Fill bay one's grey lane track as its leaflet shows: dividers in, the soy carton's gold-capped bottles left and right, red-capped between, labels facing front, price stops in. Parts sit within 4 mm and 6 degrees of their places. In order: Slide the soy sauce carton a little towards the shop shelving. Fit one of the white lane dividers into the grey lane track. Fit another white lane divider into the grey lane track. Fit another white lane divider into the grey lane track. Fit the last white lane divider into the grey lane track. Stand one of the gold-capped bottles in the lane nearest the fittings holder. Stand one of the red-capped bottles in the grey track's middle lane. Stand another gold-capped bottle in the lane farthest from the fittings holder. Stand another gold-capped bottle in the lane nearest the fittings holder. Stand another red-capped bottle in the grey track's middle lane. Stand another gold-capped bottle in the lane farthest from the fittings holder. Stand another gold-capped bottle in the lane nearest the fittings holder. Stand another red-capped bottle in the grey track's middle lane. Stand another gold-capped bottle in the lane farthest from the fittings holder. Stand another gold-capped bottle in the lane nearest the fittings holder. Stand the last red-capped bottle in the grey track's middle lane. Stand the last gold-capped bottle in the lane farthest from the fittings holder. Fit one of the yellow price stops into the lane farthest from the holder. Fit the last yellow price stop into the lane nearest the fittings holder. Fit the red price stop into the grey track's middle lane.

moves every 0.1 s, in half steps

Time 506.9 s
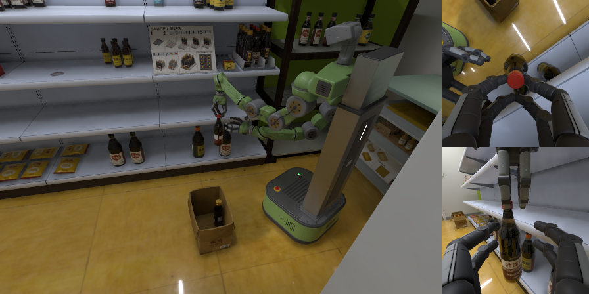C536 R518711610411500545545500589064t518460647i518540647m482540647r482461646e652704583 L502699619500600499414501551021t519518647i518482646m482495646r482504646e555658567

L502492499498598501500e501498502
L503490497498590501500e501498502
L504490499498576501500e501500502
L503492500498560501500e500500500
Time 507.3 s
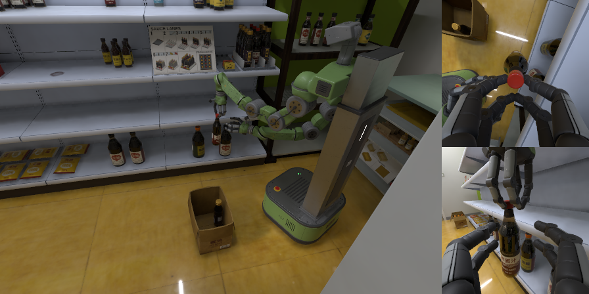C536 R518711610411500545545500589064t518460647i518540647m482540647r482461646e652704583 L502699618500600499459501591021t519518647i518482646m482495646r482504646e555658567

L503492500498540501500
L503490500500524500500
L503492500501512502500
hold
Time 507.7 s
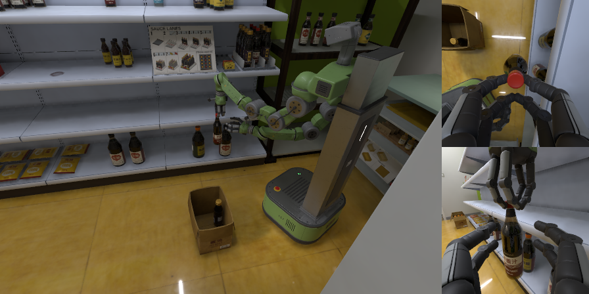C536 R519711610411500545545500589064t518460647i518540647m482540647r482461646e652704583 L502699619500600499474501597021t519518647i518482646m482495646r482504646e555659568

L503492497
hold
hold
hold
